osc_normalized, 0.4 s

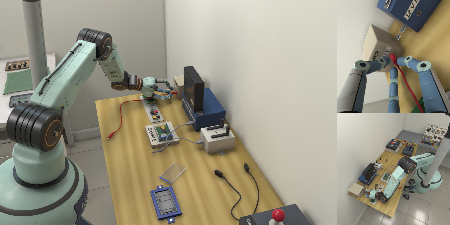R 342 626 45, 87 27 -42, -40 -11 -91, 17, tips 0 -17 146, 14 9 146, -14 8 146. Base. Camera 386 -784 920, -3 82 -58, 100 2 -3

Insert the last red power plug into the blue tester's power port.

[-0.100, -0.028, 0.142, 0.000, 0.000, 0.000, 0.70, 0.000, 0.000, 0.000, 0.007, -0.002, -0.002, 0.000, 0.000, 0.000, 0.000, 0.000, 0.000]
